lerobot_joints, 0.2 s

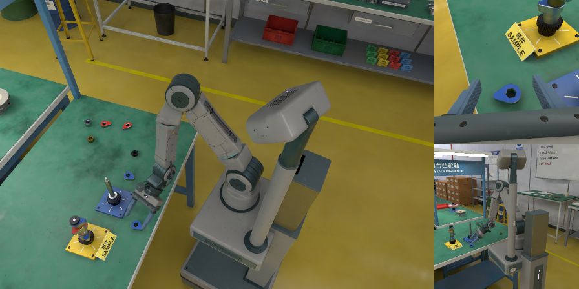R joints 1 35 24 143 120 38 -3, 368 285 60, 12 78 -62, 99 -15 -1, 77. Torso joints 543. Base. Camera -97 639 1221, 25 -57 -79, -88 -46 6
{"j1.pos": 0.6, "j2.pos": 35.1, "j3.pos": 24.2, "j4.pos": 142.7, "j5.pos": 120.2, "j6.pos": 37.8, "j7.pos": -3.2, "grip.pos": 70, "t1.pos": 542.6, "forward.pos": 0.0, "left.pos": 0.0, "turn_left.pos": 0.0}

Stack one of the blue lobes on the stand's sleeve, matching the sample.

{"j1.pos": -0.4, "j2.pos": 38.7, "j3.pos": 22.8, "j4.pos": 142.0, "j5.pos": 122.0, "j6.pos": 38.8, "j7.pos": -7.3, "grip.pos": 70, "t1.pos": 542.6, "forward.pos": 0.0, "left.pos": 0.0, "turn_left.pos": 0.0}
